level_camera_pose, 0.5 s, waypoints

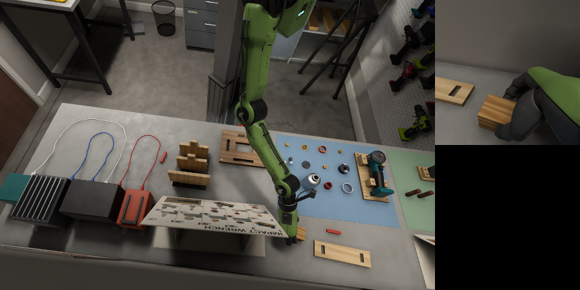R 360 903 115, 42 90 -12, -28 0 -96, 40, tips 15 18 124, 24 73 125, 6 73 125, -10 37 62. Base. Camera 940, 7 88 47, 100 -7 0
R590726279542590488472500404040t500500500i500500500m500500500r500500500 B500500500

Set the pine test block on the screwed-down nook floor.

R590714283541590487472499404025t501518497i499491499m500492498
